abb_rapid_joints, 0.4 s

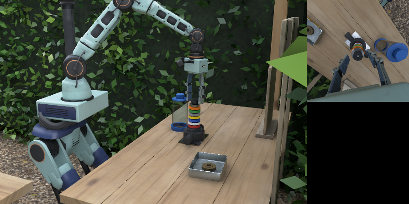R joints -33 34 -17 88 11 60 136, 535 186 962, -1 -1 -100, -84 54 0, 66. Torso joints 337. Base. Camera 877 -1240 1344, -34 90 -26, 93 35 -1
MoveAbsJ [-32.5,34.0,-17.2,88.4,10.7,59.8,135.5], vmax, fine, tool0;
g_MoveTo 65.6;
Set_torso [337.0];
Set_base [0.0,0.0,0.0];

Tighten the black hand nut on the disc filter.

MoveAbsJ [-23.8,33.1,-4.9,88.5,3.0,59.1,85.1], vmax, fine, tool0;
Set_base [-0.1,0.0,0.0];
